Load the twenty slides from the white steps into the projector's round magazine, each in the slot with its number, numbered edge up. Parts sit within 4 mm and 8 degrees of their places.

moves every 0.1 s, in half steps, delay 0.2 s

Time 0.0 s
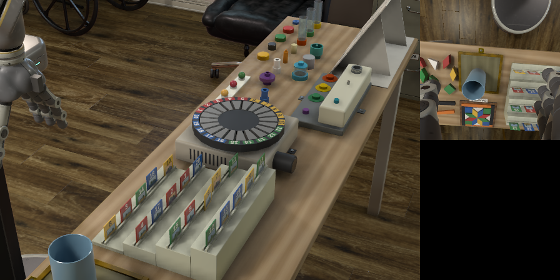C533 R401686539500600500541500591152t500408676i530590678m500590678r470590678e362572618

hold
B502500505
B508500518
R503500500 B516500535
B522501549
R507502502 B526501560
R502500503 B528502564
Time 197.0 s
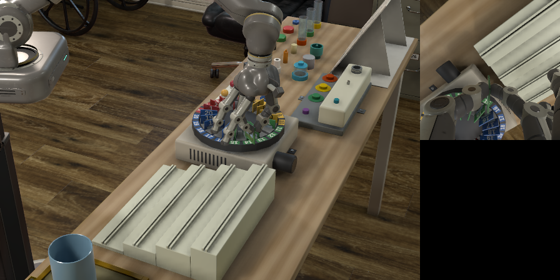C533 R526726619495600496412494453000t500488675i530597676m500508677r470595676e450613661

R534510598501470502500
R530516589501474502500
R527524578500480500500
R518534551502488499500
R509540525
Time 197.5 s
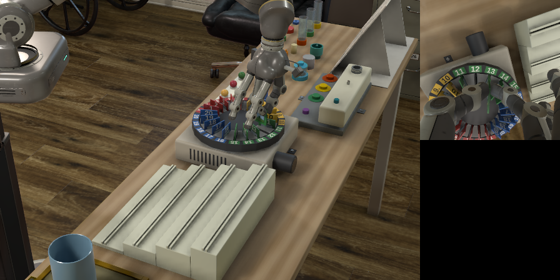C533 R535729646494600494429492431000t500488675i530597676m500508677r470595676e451620671

R502534505
R502524499
R500512500499500498500
hold
hold
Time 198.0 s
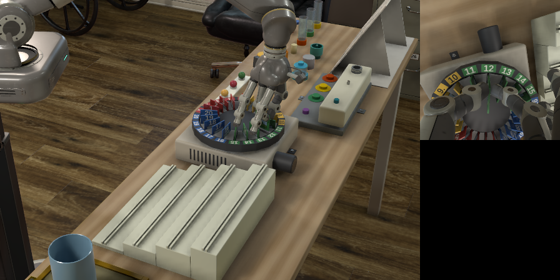C533 R537738652495600495431493428000t500488675i530597676m500508677r470595676e454626674

hold
R499500498
R499504498504498500500
R498506496506498499500
R498508496
R498510501502500499500
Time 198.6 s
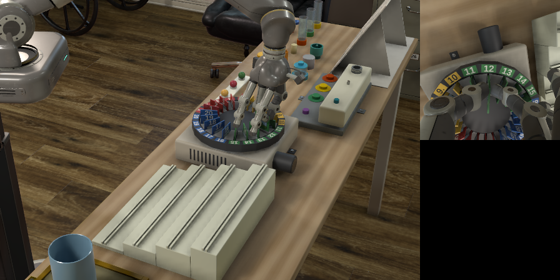C533 R537738652495600495431493428000t500488675i530597676m500508677r470595676e454626674

R499512503
R498512501
R500510500
R500510500
R500510500
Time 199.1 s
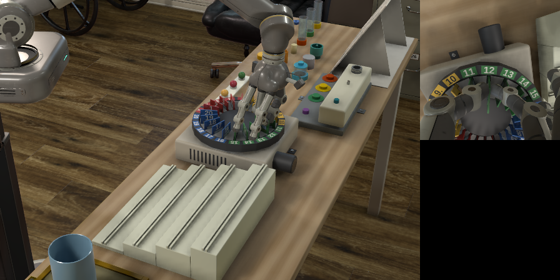C533 R537741651496600498432495427000t500488675i530597676m500508677r470595676e454627673

R500510500
R500510500
R500508500
R500504500
hold
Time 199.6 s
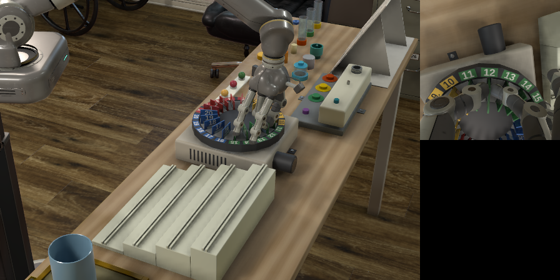C533 R537744651496600498432495427000t500488675i530597676m500508677r470595676e455629673

hold
Rt500505498m500492497
Rt500499500m500499500
Rt500498500m500501500
Rt500497500m500502500
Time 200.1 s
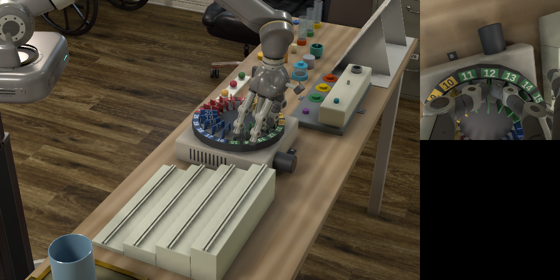C533 R537745651496600498432495427000t500487675i530597676m500509678r470595676e455629673

hold
hold
R500498500i500505497m500502500r500505497
R500494500i500515491m500503500r500517491
R500484500i500520487r500517491
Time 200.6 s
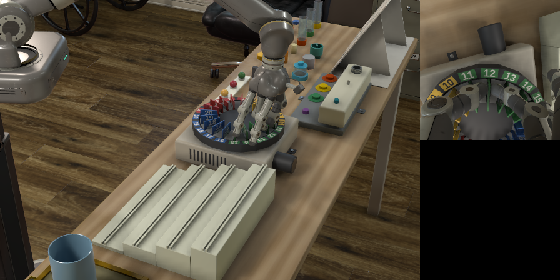C533 R537745651496600498432495427003t500484675i530597676m500511678r470595676e455629673

R500474500t500499501m500502500r500516490
R495456504t500497501i500513490m500503500r500512491
R486432513501500497500i500509493r500510492
R476418524503500497500t500491500m500509500r500508493
R466416532503500497500t500484500i500503497m500516500r500505495
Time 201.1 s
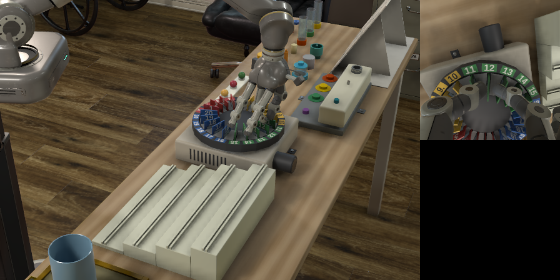C533 R537739652496600498432495427008t500483676i530618663m500514678r470616665e453625673

R464426533501500497500t500477500m500523500r500503497
R469442529501500497500t500481500i500501499m500519500
R478458520
R488474512
R493486505
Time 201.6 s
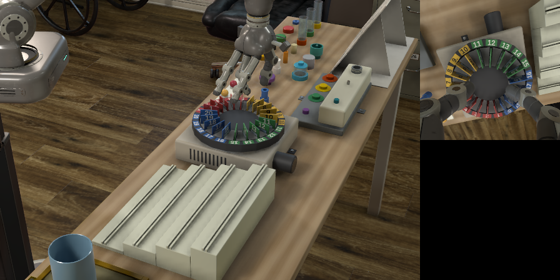C533 R528717660501600500431500427054t500461676i530624657m500538678r470624657e440607678

hold
hold
hold
hold
hold
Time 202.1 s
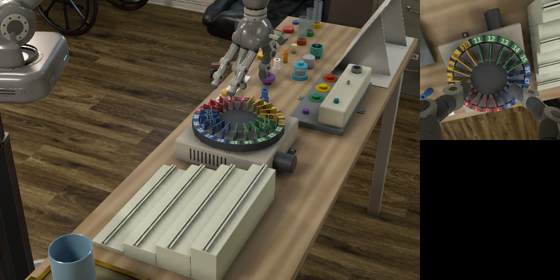C533 R526714661500600500431500427060t500457676i530625657m500541678r470624657e438605678

hold
hold
hold
hold
hold
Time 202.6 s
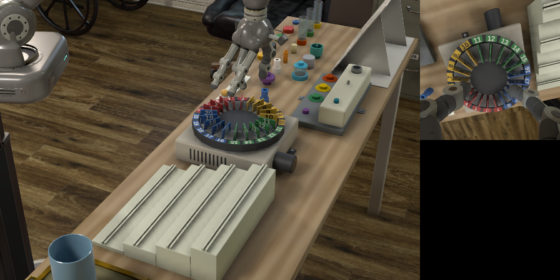C533 R526714661500600500431500427060t500457676i530625657m500541678r470624657e438605678

done
